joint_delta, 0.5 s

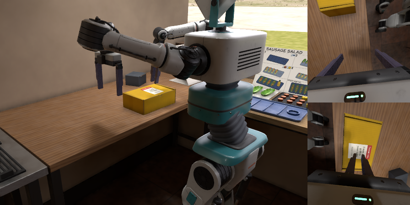R joints 105 19 -101 92 -85 81 -20, 498 -45 146, 16 0 -99, 99 4 16, 20. L joints 128 59 -121 109 -72 86 -42, 423 302 187, 0 0 -100, -100 -6 0, 128. Torso joints 384. Base. Camera -531 925 550, 68 -64 -36, -68 -73 0

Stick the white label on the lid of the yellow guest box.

R463455511349570549389500 L499500500499500500499501 B500500500
